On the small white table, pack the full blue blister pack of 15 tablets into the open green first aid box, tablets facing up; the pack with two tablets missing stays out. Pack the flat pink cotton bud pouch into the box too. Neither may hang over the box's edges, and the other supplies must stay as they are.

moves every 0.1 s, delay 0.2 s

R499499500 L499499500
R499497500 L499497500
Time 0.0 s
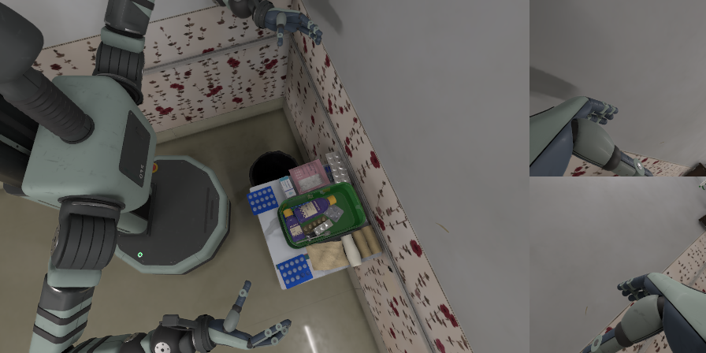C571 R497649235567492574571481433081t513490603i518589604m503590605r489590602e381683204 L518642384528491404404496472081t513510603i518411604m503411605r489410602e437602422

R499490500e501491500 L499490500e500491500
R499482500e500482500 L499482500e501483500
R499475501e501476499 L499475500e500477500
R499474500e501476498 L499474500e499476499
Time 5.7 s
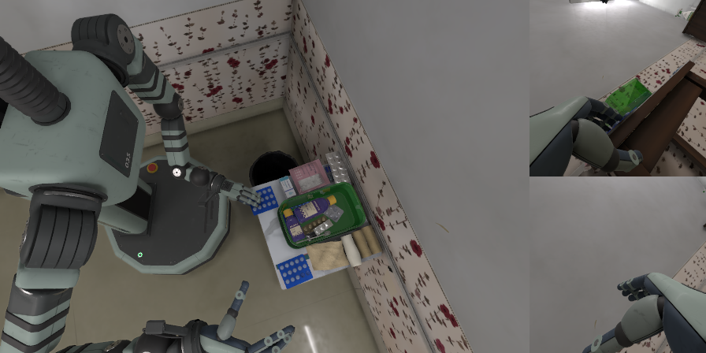C571 R496630235567492574571481433081t513490603i518589604m503590605r489590602e381664204 L485746307576554465450584522047t513489605i518431606m503428605r490431602e420702377

L491497498m500507500
L495494499
L500493501m500507499
L505493502
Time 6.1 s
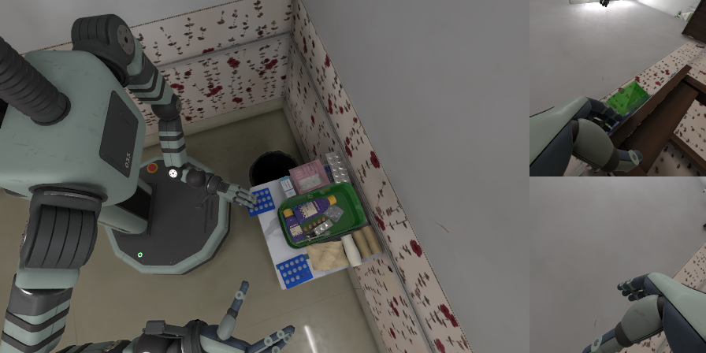C571 R497630235567492574571481433081t513490603i518589604m503590605r489590602e381664204 L482745306576555465450584522046t513490605i517432606m503431606r490431602e419702378

L507494503r500501500
L506494503t500496500i500504500m500503500r500504500
L503494502t500495500i500505500m500504501r500505500
L501493501i500505500m500504501r500505500
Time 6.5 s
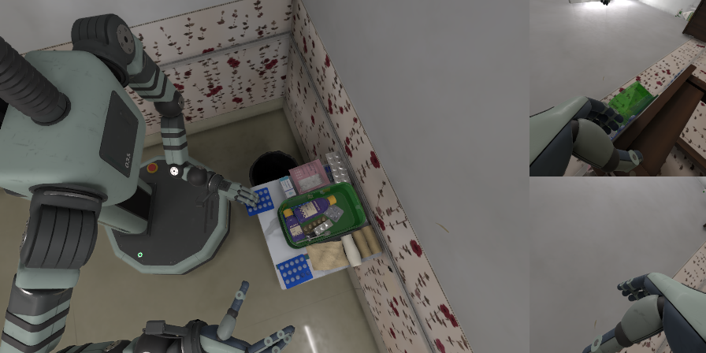C571 R497630235567492574571481433081t513490603i518589604m503590605r489590602e381664204 L484743307576555466450584523043t513489605i517432606m503435605r490432602e421702379

L500493500t500496500i500506500m500505500r500505500
L500492501t500496500i500506500m500506500r500505500
L500492501t500496500i500506500m500506500r500505500
L500493501t500495500i500506500m500506500r500505500
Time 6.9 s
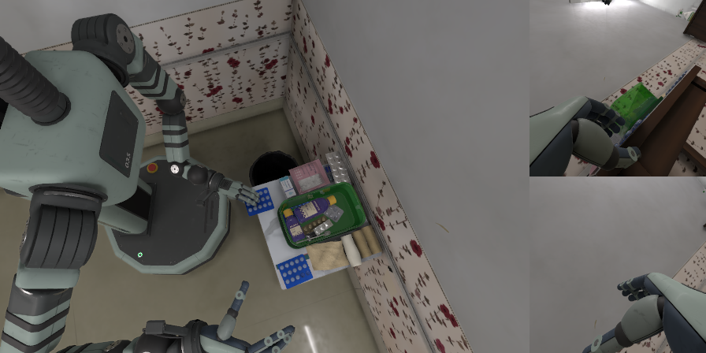C571 R497630235567492574571481433081t513490603i518589604m503590605r489590602e381664204 L484739307576555465450584523030t513484605i517440606m503442605r490439602e423701382

L499493500t500495500i500506500m500506500r500505500
L499494500t500495500i500506500m500506500r500505500
L500496501t500495500i500506500m500506500r500505500
Lt500495500i500507500m500506500r500505500
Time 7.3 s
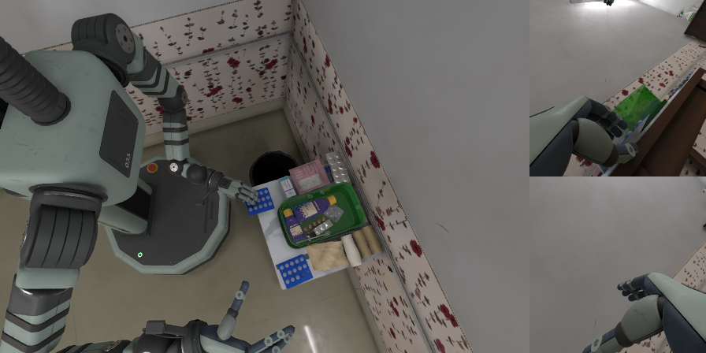C571 R497630235567492574571481433081t513490603i518589604m503590605r489590602e381664204 L484737307576555466450584523017t513478605i517447606m503449606r490445602e424701384

Lt500494500i500507500m500506500r500505500
Lt500494500i500507500m500506500r500505500
Lt500494499i500505499m500502499r500505500
Lt500496498m500502498r500507500
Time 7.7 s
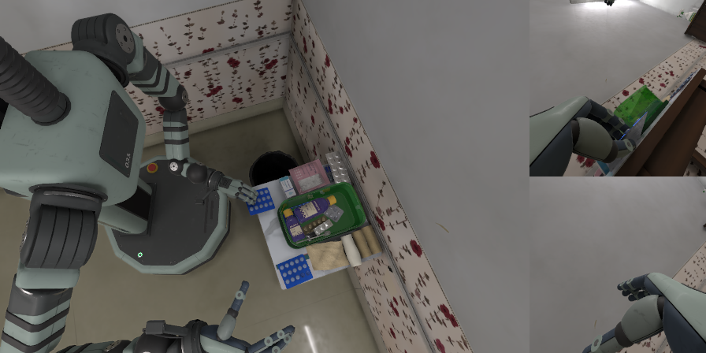C571 R497630235567492574571481433081t513490603i518589604m503590605r489590602e381664204 L485736308576555465450584523006t513473605i517454606m503455606r490451602e424701384

L499500500t500492497i500504498m501504497r500509500
Lt501489496i500504498m501506497
Li500503498
Li499503498r500503499
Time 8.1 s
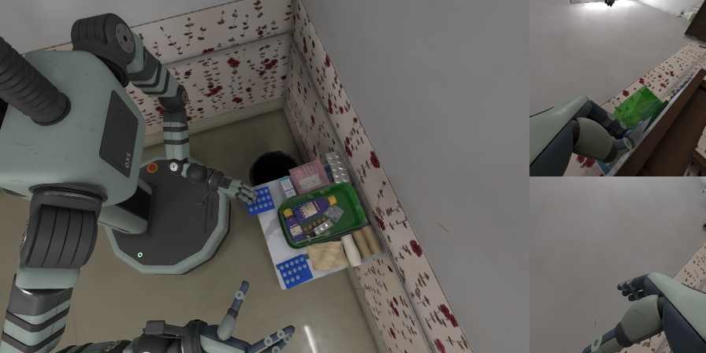C571 R497630235567492574571481433081t513490603i518589604m503590605r489590602e381664204 L485736307576555465450584522002t513471604i518458605m504456605r489459603e424701384

Li499503498m500504498
Li500503498
L500497501
L501492501
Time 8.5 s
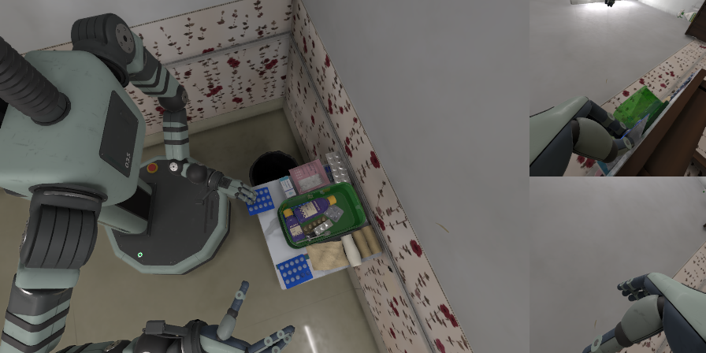C571 R497630235567492574571481433081t513490603i518589604m503590605r489590602e381664204 L484736307576554465450584522001t513471604i517458605m504456605r489460603e424701384

L503482502500500501500
L504471502501500502500e508495517
L506459503501500503500e512492521
L507450503501500504500e515490520
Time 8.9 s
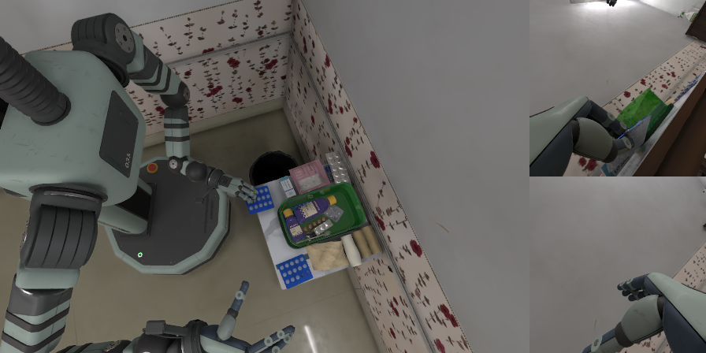C571 R497630235567492574571481433081t513490603i518589604m503590605r489590602e381664204 L486729308575556466449583523000t513471604i518459605m504457605r489461603e427699388

L510446501502500505500i499502498m500502499r501502499e518489515
L513450499501500505500e518491508
L519459494499501504500e520492499
L527471489498501503500
